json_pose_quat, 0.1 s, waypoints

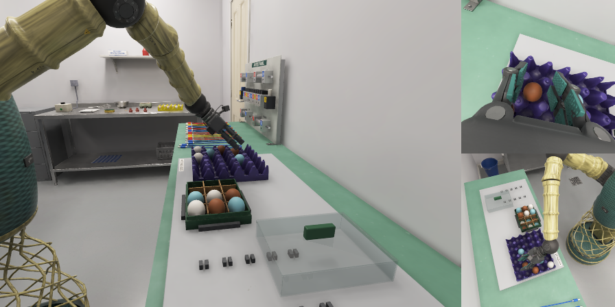R 901 39 102, 69 -15 -71, -21 -98 0, 51. Base. Camera 521 -870 355, 35 89 -30, 93 -36 0
{"arm": {"position": [0.901, 0.039, 0.102], "rotation": [0.040, 0.919, -0.099, 0.380], "gripper": 0.051}, "base": [0.000, 0.000, 0.000]}

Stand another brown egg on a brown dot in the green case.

{"arm": {"position": [0.901, 0.039, 0.085]}}
